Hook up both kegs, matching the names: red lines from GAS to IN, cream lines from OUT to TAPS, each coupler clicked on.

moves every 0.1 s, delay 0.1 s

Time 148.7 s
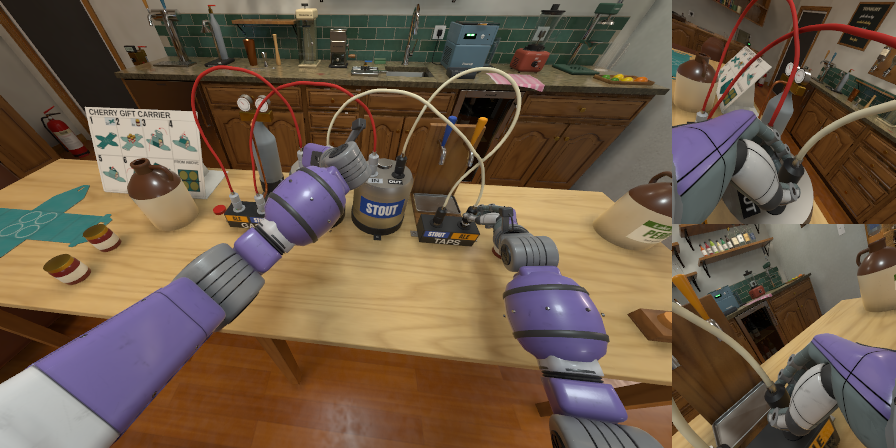C546 R600608364465552578590494544020t516527624i523562625m506561626r490543556e584599243 L496579391525553581595502469020t516472624i524437625m506439625r490457556e461573289 E500546

R495519499 L505517501r500499499e501502499
R495520499i496480491 L505519500m498522489
R495522500t503538483i496481492 L505521501t502463483m497520491e500500500
R495523500 L505522501e499500501
R495520501 L505518502
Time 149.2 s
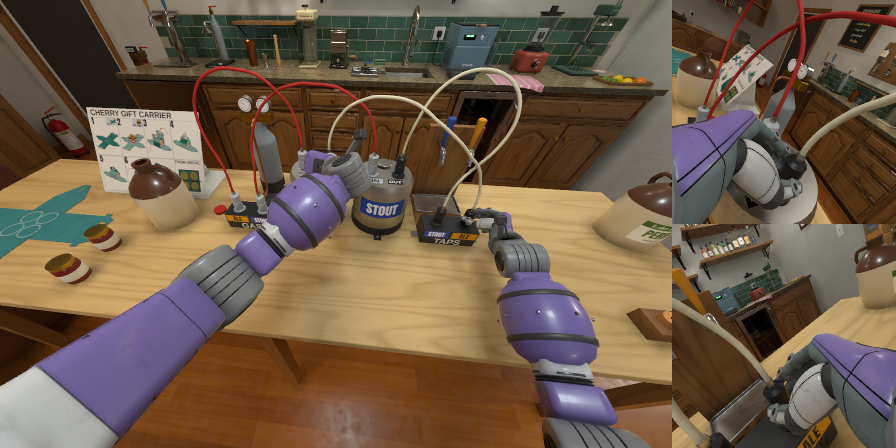C546 R599612364466551579590493544019t519530623i526565626m509564626r490543556e583600242 L497583391525551582595503469018t520470624i524436626m505437625r490456556e461574289 E500546

R495519501 L505518502
R495519501
R495518501
R496512502 L503511503
R497508502 L502506503
R498507502 L502505503497500499500
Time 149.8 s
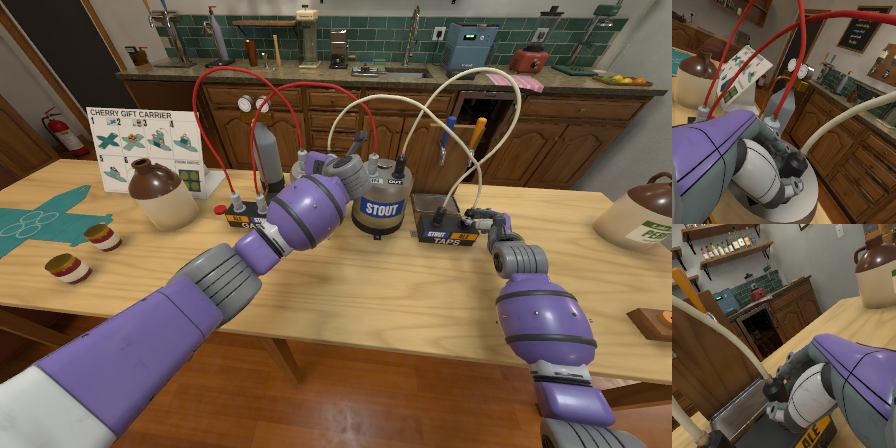C546 R599612364466551579590493544019t520532623i527566626m510565626r490543556e582600242 L497583391525552582595503469018t522469623i524435626m504437625r490456556e460573290 E500546

hold
hold
R498505501t500527489i495483494m496481492 L502504502t499473489i498517494m501516493
R499503500499500500500t500509497i498494498m499493498 L501502501500500500500t499490497i499506498m501506498
R500502500500500500500t500499500i501500500m501500500 L501501501t500501500i500499500m500499500
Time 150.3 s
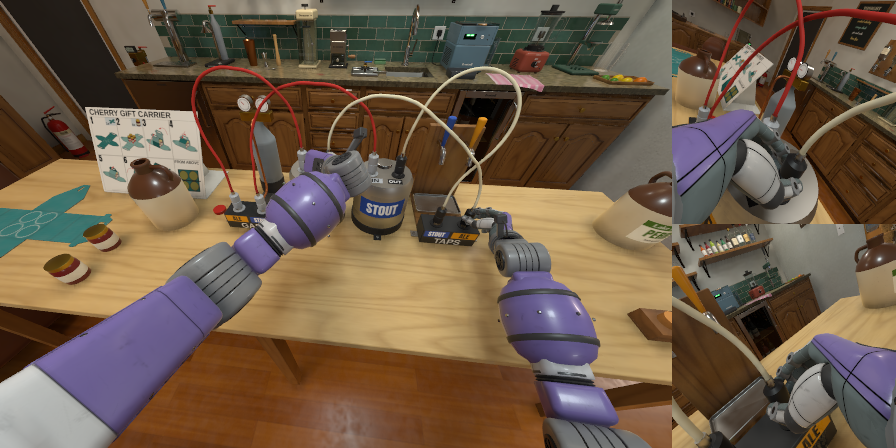C546 R599611364465552578590494544019t519531623i527566626m509565626r490543556e583600242 L497583390525553581595503469019t521469623i524435626m504437625r490456556e460573289 E500546

R500501500t501499500i501501500m501501500 L501500500t500501500
Rt500499500i500502500m501502500 Lt500501500i500498500m499498500
R500500500t500499500i500502500m500502500 L500500500t500501500i500498500m499498500
R501499496t499495500i499505499m500506499r500499501 L499499497t499505500i500495500m500494500r500501502
R504496491t497489500i498508499m499511498r500499505 L497497491t496511500i500490499m501488499r500501505
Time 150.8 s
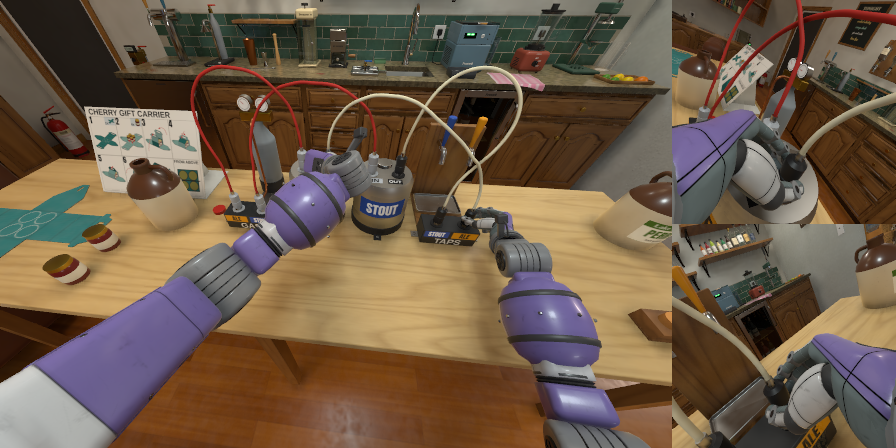C546 R599611363465552578590494544025t520528624i527569626m509568627r490543556e582600241 L497582389525553581595503469024t521472624i524432626m504434625r490456556e460573289 E500546

R509492482t497484500i498512499m498514498r500497507 L494493481t495515501i500487500m502485500r500501505
R513489472t497487500i498510500m498510499r500498507 L491489471t496512500r500501505
R517488461m498505500r500499505 L488488460t497507500i500494500r500501505e475515489
R521488453r500500503 L485488451m501498500r500501504e471517486
R523489449 L483490447r500501503e472517483
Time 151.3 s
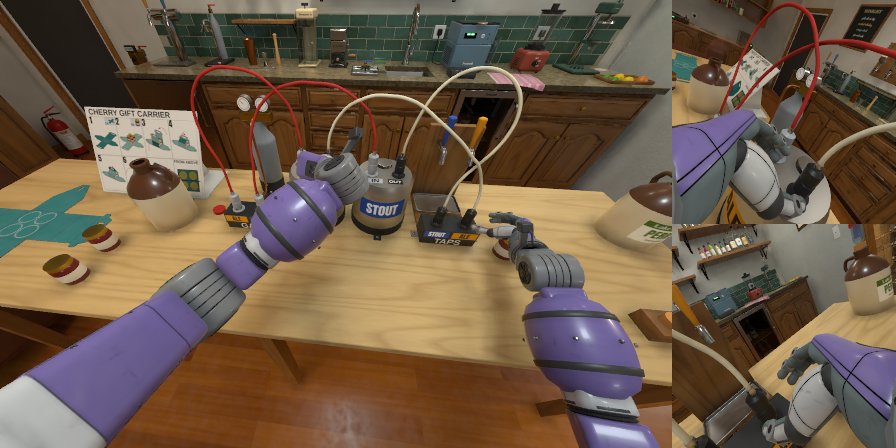C546 R604607351466552578590494544055t516512624i524582625m507583625r490540564e588599229 L493578377525553581595503469054t516487624i524418626m505418625r490458562e452578285 E500546

R522490451 L484491448r500501502e476515482
R517493462 L487493460e482510486
R511496476 L492496475e490506492
R505499490t499500501 L496499489
hold
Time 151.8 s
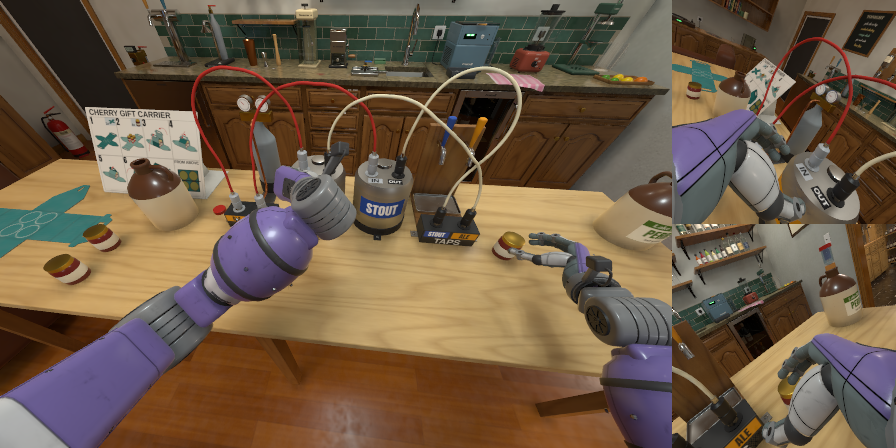C546 R613602330465552578590494544056t516511624i524582625m507583625r490540565e596592208 L486573355525553581595503469056t515489624i524417626m506418625r490460566e441585278 E500546

hold
hold
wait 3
R500501499
hold
hold
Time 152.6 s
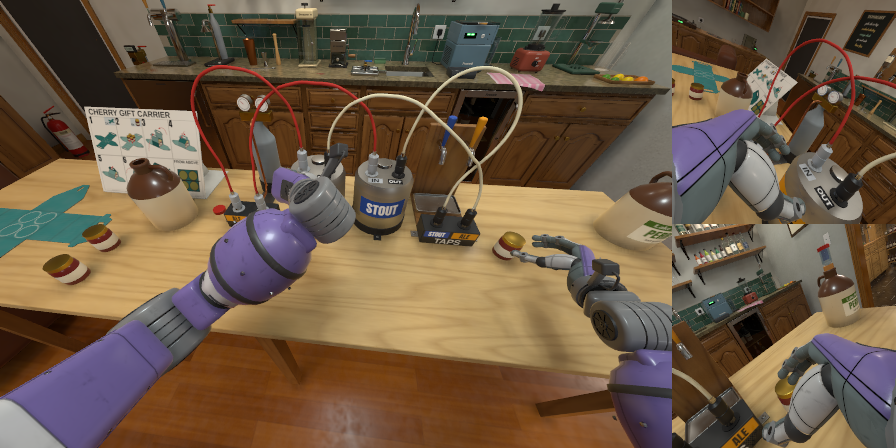C546 R614602328465552578590494544056t515511625i524582625m507583625r490540566e596592207 L486573354525553581595503469056t515489624i524417626m506418625r490460566e440585277 E500546

hold
hold
hold
hold
hold
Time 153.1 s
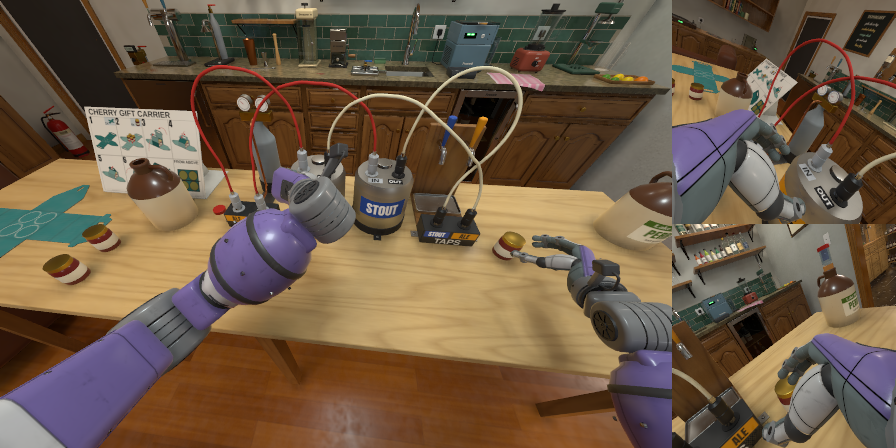C546 R614602328465552578590494544056t515511625i524582625m507583625r490540566e596592207 L486573354525553581595503469056t515489624i524417626m506418625r490460566e440585277 E500546

hold
hold
hold
hold
hold
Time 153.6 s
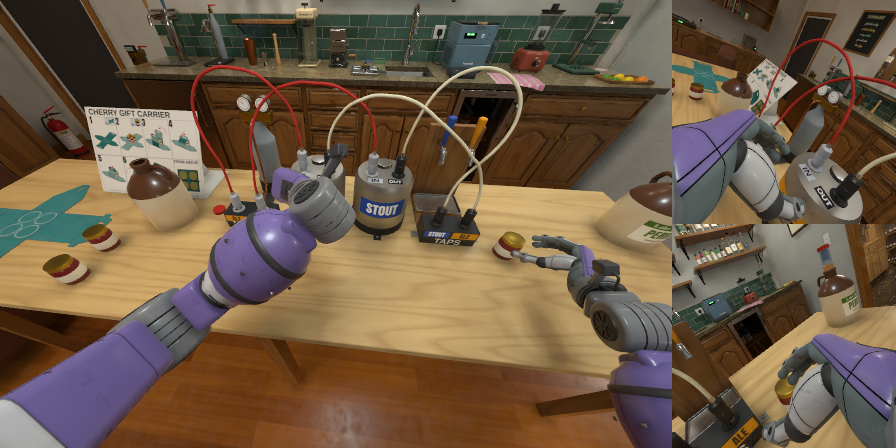C546 R614602328465552578590494544056t515511625i524582625m507583625r490540566e596592207 L486573354525553581595503469056t515489624i524417626m506418625r490460566e440585277 E500546

done
